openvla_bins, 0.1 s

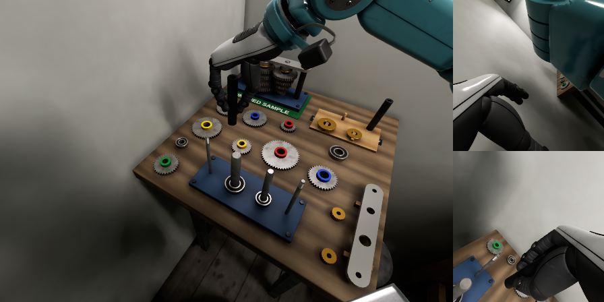R 8 -86 381, -5 63 78, -93 -32 20, 8, tips 15 31 124, 24 54 125, 6 55 125. L -360 246 89, 10 21 97, -20 96 -19, 96, tips 15 12 123, 21 -106 124, 4 -106 125. Base. Head -16 50. Camera 432, 0 -65 -76

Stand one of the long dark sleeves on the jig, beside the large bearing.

118 131 123 128 128 128 0 128 128 128 128 128 128 128 128 128 128 128 128 128 128 128 255 128 128 128 128 128 128 128 128 128 128 128 128 128 128
